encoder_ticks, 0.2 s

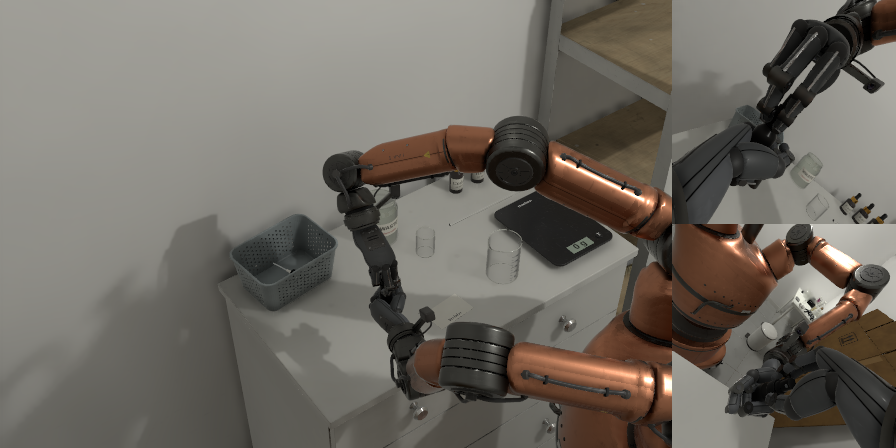R joints -13 58 -28 56 -146 -95 48, 527 -103 1061, -5 4 -100, -56 82 6, 13, tips 12 26 104, 20 51 105, 5 52 105, -8 34 51. L joints 2 69 13 99 -63 -56 85, 512 -153 1017, -17 -99 -1, -99 17 0, 0, tips 22 -54 89, 17 -34 56, 2 -30 52, -8 -29 47. Torso joints 183. Camera 318 1041 2218, 19 -73 -66, -98 -21 -5
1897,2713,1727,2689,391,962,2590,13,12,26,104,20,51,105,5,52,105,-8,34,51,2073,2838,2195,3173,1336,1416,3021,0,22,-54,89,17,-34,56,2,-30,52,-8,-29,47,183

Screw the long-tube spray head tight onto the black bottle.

1857,2616,1679,2889,494,1166,2733,0,14,40,99,19,46,104,5,45,102,-8,34,49,2073,2838,2195,3173,1337,1416,3020,0,23,-70,75,17,-35,49,2,-34,48,-8,-32,44,183
